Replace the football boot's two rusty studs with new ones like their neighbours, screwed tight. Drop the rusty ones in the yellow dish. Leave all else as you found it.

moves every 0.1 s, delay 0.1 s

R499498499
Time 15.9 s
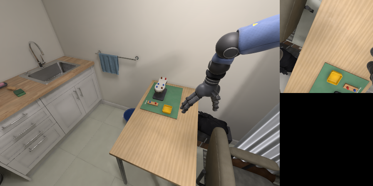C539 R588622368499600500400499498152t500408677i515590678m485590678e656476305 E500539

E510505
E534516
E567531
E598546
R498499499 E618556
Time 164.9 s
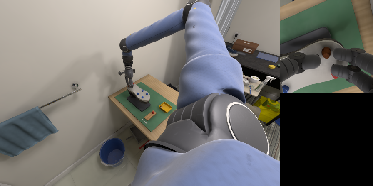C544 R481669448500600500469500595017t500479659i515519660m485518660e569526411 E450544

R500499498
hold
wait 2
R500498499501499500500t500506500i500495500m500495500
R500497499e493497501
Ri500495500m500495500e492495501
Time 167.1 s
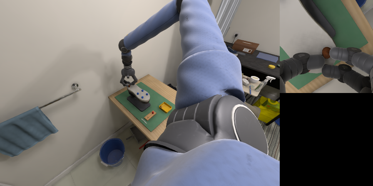C544 R479669450500600500401500488000t500486659i515514661m485504656e558514410 E450544

R497499496501449500500
R497499496500448499500
R498499495500448499500
R498499495500448500500
R499499495500448500500
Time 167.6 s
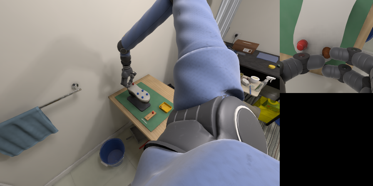C544 R478669449500600500455500411000t500486659i515514661m485503656e547504408 E450544

R500499495500449500500
R500499495500449500500
R501499495500448500500
R502499495500448500500
R503499496501448500500
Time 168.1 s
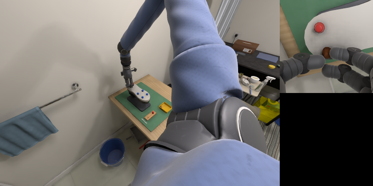C544 R478669447500600500549500413000t500486659i515514661m485503656e536495405 E450544

R503499496501448500500
R504499497500448500500
R504500498500448500500
R504500499500449500500
R504500500500450499500
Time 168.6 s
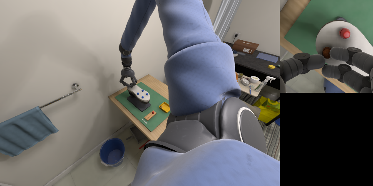C544 R480669446500600500600500494000t500487659i515515661m485503656e523487400 E450544

R504500501500451499500e481501497
R503500501500452500500e494505501
R503500502500452500500e500506503
R503500502500453500500e501507504
R502500502500459500500e510509507
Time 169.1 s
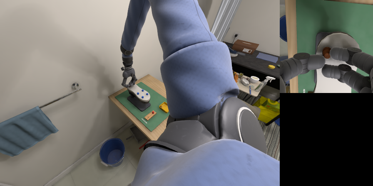C544 R482668447500600500564500577000t500486659i515515661m485503656e516485398 E450544

R501500502500467500500e520512510
R500500501500481500500e516512509
R500500500500493500500
hold
hold
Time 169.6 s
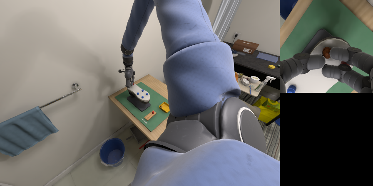C544 R482669447500600500519500598000t500486659i515515661m485503656e521487400 E450544

Rt500507496i500490495
R500500500t500503498i500496498
Rt500499500i500501500m500501500
Rt500498500i500502500m500502500
Rt500497500i500504500m500504500
Rt500496500i500505500m500505500
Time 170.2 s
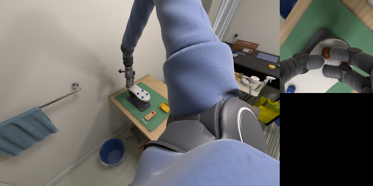C544 R482669448500600500519500598003t500485659i515515661m485505656e522487400 E450544

Rt500494500m500511502
Rt500496500i500501500m500510503
Rt500498500i500500499m500508503
Rm500505502
Rt500501500
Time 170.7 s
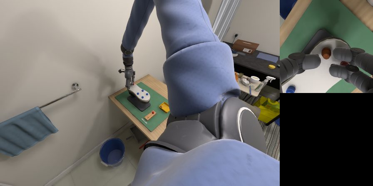C544 R482669448500600500519500598016t500479659i515519660m485517659e522487400 E450544

hold
R500498499500502500500m500502501e503507504
R500497498500513500500e517511508
R500497497500527500500m500502501
R499497496500540500500m500501500
R498497495500548500500
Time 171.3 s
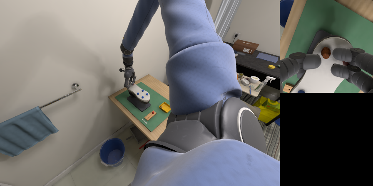C544 R482669447500600500547500589016t500480659i515519660m485519660e528489401 E450544

R497498495501551500500
R497498496501552500500m500499500
R497498497500552500500
R496498499500552500500
R496499499500551500500
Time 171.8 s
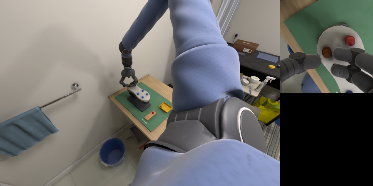C544 R480668446500600500599500511016t500480659i515519660m485518660e541496405 E450544

R497499499500551500500e518523508
R497498499500550500500
R498498500500550500500
R498498501500550500500
R498499501501549500500
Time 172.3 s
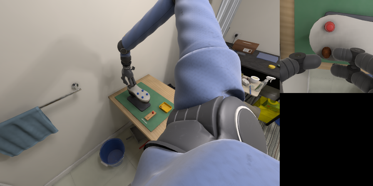C544 R479668446500600500573500431016t500480659i515519660m485518660e551505408 E450544

R498499501501549500500
R499498502500550500500e511521505
R501498502500550500500
R501498502500550500500
R501498501500550500500
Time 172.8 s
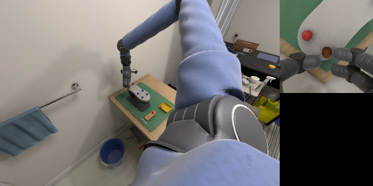C544 R478668448500600500486500401016t500480659i515519660m485518660e558515410 E450544

R501498501500549500500
R502499501500549500500e510518503
R503499500501550500500
R504498500501550500500
R503498499500549500500
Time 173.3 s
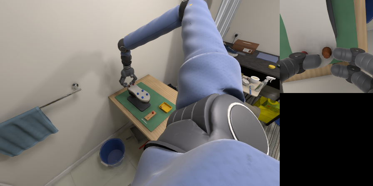C544 R479669450500600500408500462016t500480659i515519660m485518660e564522412 E450544

R503498499500549500500e509515501
R503498498500549500500
R504499497500548500500
R503498497500547501500
R503499496500548500500
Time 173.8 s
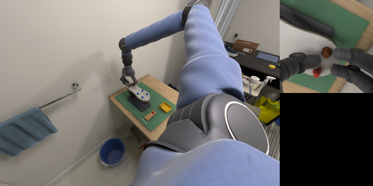C544 R481668449500600500414500551016t500480659i515519660m485518660e568528412 E450544

R502499496500545500500
R501500497501539500500e496494500
R500499497501529500500e490487500
R500498497500514500500
hold
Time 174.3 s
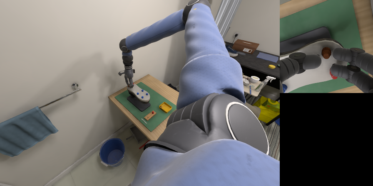C544 R481669448500600500467500594016t500480659i515519660m485518660e569527411 E450544

hold
R501498499500500500500
Rt500505500i500495500m500495500
Re492495501
Rt500505500i500495500m500495500
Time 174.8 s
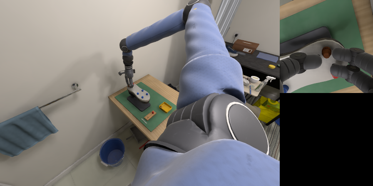C544 R482669449500600500468500595011t500483659i515517660m485516660e569527411 E450544

Rt500504500i500495500m500495500
R500498499500499500500t500499500i500495500m500495500
Ri500499500m500495500
R500499499500498500500t500502498i500498498m500499499
R500499498500495500500t500506497i500496497m500498498
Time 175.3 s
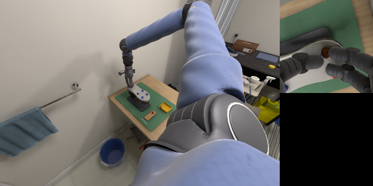C544 R482669449500600500467500594004t500484659i515513661m485509660e568525411 E450544

R500498498500488500500t500509495i500493496m500496496
R499498499501480500500t500509495i500491496m500495497
R499498500501470500500t500509495i500490495
R498499501500460500500
R497499501500454500500t500509495i500489495
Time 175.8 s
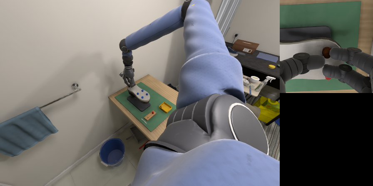C544 R481669449500600500434500575001t500486659i515514661m485504656e566523411 E450544

R497499501500452500500m500499500
R496499500500452500500
R496499499500451500500
R496499498500450500500
R496499498501449500500
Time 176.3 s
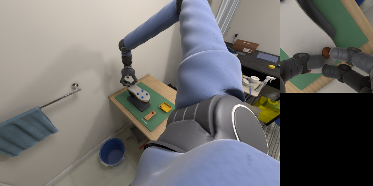C544 R480669450500600500400500492000t500486659i515514661m485503656e559515411 E450544

R497499497501449500500
R497499496500449500500
R497499496500450499500e480489498
R498499495501449500500
R499499495500448500500
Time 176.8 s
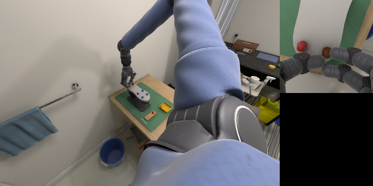C544 R478669449500600500450500414000t500486659i515514661m485503656e549506409 E450544

R500500495500447500500
R500500495500447500500
R501500495500447500500
R502500495500447500500
R503500496501447500500
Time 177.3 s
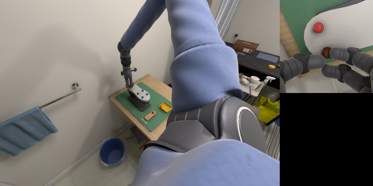C544 R478669447500600500546500411000t500486659i515515661m485503656e539497406 E450544

R503500496501447500500
R504500497500447500500t500509494i500488494m500499500
R504500498500447500500e468491493
R504500499500447500500e467492493
R504500500500449499500
